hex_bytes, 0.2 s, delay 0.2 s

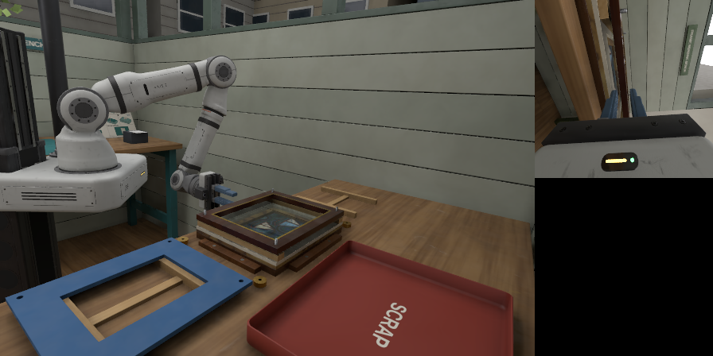R -87 293 842, 79 2 -62, 1 -100 -2, 21. Base. Camera 351, 1 26 97, 100 -5 0

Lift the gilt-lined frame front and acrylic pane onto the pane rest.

7F67FC805800800800CE9800800800
